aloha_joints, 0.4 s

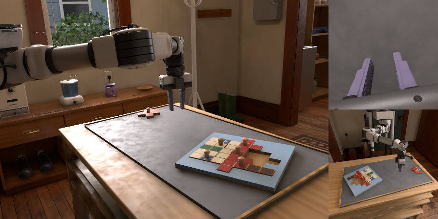R joints 51 96 -94 94 -84 86 -29, 783 -37 85, 1 0 -100, 95 -32 1, 32. Torso joints 634. Base. Camera 146 -862 382, 55 79 -28, 81 -59 -5
[0.883, 1.681, -1.637, 1.637, -1.472, 1.496, -0.498, 0.29, 0.634, 0.000, 0.000, 0.000]

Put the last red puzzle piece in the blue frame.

[0.649, 1.686, -1.643, 1.628, -1.463, 1.484, -0.208, 0.29, 0.634, 0.000, 0.000, 0.000]
